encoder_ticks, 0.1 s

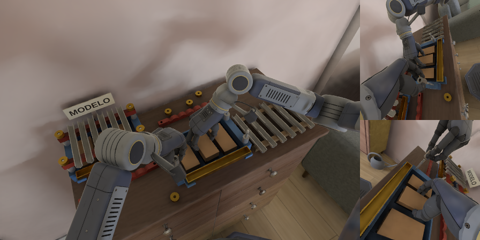R joints 33 46 -69 94 68 -78 -37, 435 -16 973, 0 0 -100, 10 99 0, 45, tips 13 17 124, 24 76 126, 7 77 125, -10 43 56, -22 42 51. L joints 60 62 -79 118 78 -75 -15, 391 113 1051, 0 0 -100, -41 91 -1, 10, tips 15 -34 124, 23 -59 125, 5 -59 125, -10 -43 56, -22 -42 51. Torso joints 666. Base. Camera 115 224 1588, 56 -28 -78, -53 -85 -7
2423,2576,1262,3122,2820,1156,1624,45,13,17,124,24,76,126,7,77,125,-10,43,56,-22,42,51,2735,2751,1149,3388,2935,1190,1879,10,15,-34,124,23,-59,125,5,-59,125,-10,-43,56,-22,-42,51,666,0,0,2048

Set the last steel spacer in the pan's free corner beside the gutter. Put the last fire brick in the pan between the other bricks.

2423,2579,1263,3125,2821,1153,1628,30,15,39,120,23,66,124,6,66,122,-10,42,56,-22,42,51,2736,2750,1148,3389,2934,1190,1879,0,18,-55,117,21,-46,120,5,-50,121,-10,-43,56,-21,-41,51,666,0,0,2048
